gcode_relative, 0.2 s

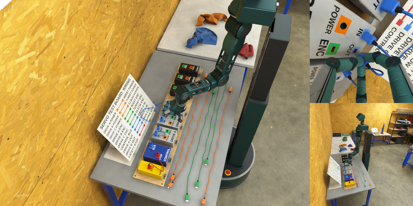R 397 250 111, 66 1 -75, 75 2 66, 7, tips 0 -3 146, 13 8 150, -14 8 150. Base. Camera 43 1266 1556, 24 -58 -78, -94 -32 -5

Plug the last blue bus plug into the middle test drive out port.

G91 G1 X-0.4 Y0.1 Z-5.5 A0.0 B0.0 C0.2 S8.8
